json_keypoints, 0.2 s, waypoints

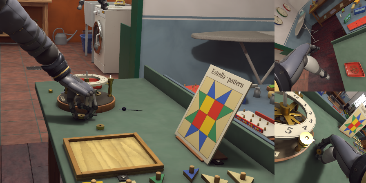R 381 -432 815, 0 0 -100, 86 -51 0, 18, tips 15 29 124, 24 63 125, 7 62 125, -10 40 66, -21 39 60. L 630 -25 1109, 0 0 -100, -100 0 0, 96, tips 15 12 123, 21 -106 124, 4 -106 125, -13 -107 122, -28 -104 102. Base. Camera -137 -1465 1230, 55 79 -28, 83 -56 5
{"right": {"points": [380.8, -432.2, 935.0, 364.5, -422.5, 815.0, 397.3, -441.7, 815.0], "thumb": [14.9, 29.4, 124.3], "index": [24.0, 62.8, 125.5], "middle": [6.6, 62.0, 125.4], "ring": [-10.0, 39.9, 65.7], "little": [-20.9, 39.3, 59.6]}, "left": {"points": [630.5, -24.9, 1229.5, 572.4, -24.9, 1109.5, 688.4, -24.8, 1109.4], "thumb": [15.1, 12.0, 123.1], "index": [21.1, -105.7, 124.2], "middle": [4.0, -106.2, 125.3], "ring": [-12.5, -106.9, 121.5], "little": [-28.1, -104.4, 102.2]}, "base": [0.0, 0.0, 0.000]}

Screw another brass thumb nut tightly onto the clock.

{"right": {"points": [380.0, -431.7, 937.9, 371.1, -426.6, 817.9, 389.0, -436.9, 817.9], "thumb": [15.9, 40.9, 121.3], "index": [22.9, 57.4, 124.0], "middle": [6.1, 57.7, 123.3], "ring": [-9.9, 40.1, 61.9], "little": [-21.0, 39.4, 56.3]}, "left": {"points": [630.4, -24.9, 1229.2, 572.3, -25.0, 1109.3, 688.3, -24.8, 1109.2]}, "base": [-0.1, 0.0, 0.000]}
